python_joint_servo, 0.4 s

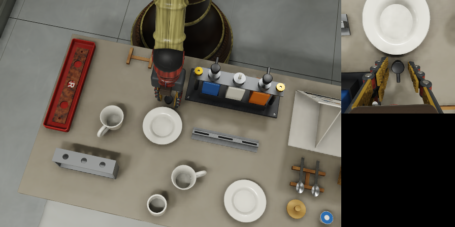R joints -30 34 34 79 0 32 7, 561 302 28, 0 0 -100, 39 -92 0, 43. Torso joints 255. Camera 965 582 1221, -29 -19 -94, -57 82 0
arm.servo_j([-0.516, 0.593, 0.598, 1.384, 0.002, 0.562, 0.117])
arm.gripper.move(0.043)
torso.move(0.255)

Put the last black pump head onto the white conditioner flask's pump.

arm.gripper.move(0.021)
